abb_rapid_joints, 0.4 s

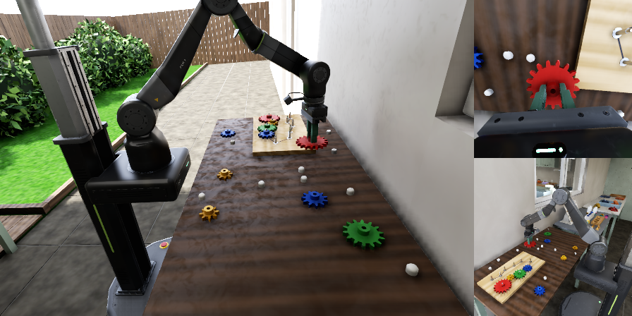R joints -13 51 72 0 57 4, 641 64 101, 0 -1 -100, -16 99 -1, 26. Torso joints 462. Base. Camera 441 -816 490, -8 89 -46, 100 4 -8
MoveAbsJ [-12.8,50.6,71.7,-0.4,57.4,4.0], vmax, fine, tool0;
g_MoveTo 26.0;
Set_torso [462.0];
Set_base [0.0,0.0,0.0];

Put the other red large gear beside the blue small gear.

MoveAbsJ [-22.8,45.7,81.6,-0.1,52.9,10.1], vmax, fine, tool0;
g_MoveTo 0.5;
Set_base [-0.1,0.0,0.0];
